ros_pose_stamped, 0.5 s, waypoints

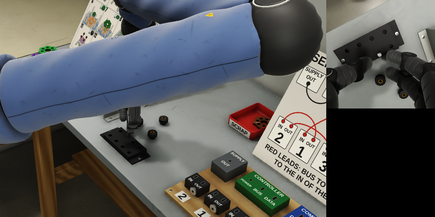R 558 -188 69, 1 9 -100, 58 81 8, 21, tips 0 -25 177, 15 18 178, -15 18 178. Camera -159 -977 832, 60 57 -56, 71 -70 5
pose: {position: {x: 0.5581, y: -0.1883, z: 0.0689}, orientation: {x: -0.307, y: -0.951, z: -0.045, w: 0.008}}
gripper: {position: 0.0207}
thumb: {thumb_x: 0.0000, thumb_y: -0.0248, thumb_z: 0.1768}
index: {index_x: 0.0152, index_y: 0.0184, index_z: 0.1779}
middle: {middle_x: -0.0152, middle_y: 0.0184, middle_z: 0.1779}

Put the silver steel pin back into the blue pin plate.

pose: {position: {x: 0.5573, y: -0.1883, z: 0.0575}, orientation: {x: -0.306, y: -0.951, z: -0.044, w: 0.009}}
gripper: {position: 0.0135}
thumb: {thumb_x: 0.0000, thumb_y: -0.0208, thumb_z: 0.1765}
index: {index_x: 0.0152, index_y: 0.0170, index_z: 0.1787}
middle: {middle_x: -0.0152, middle_y: 0.0164, middle_z: 0.1777}
